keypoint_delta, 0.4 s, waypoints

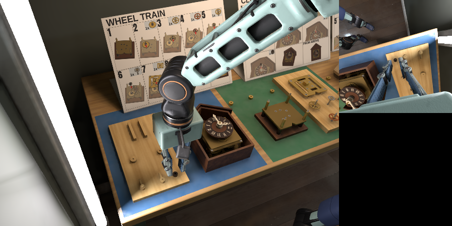R 26 592 390, 1 100 0, -93 1 -37, 24. Camera 1511, 1 72 70, 100 -2 0

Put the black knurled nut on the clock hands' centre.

R500524500500500501500500501
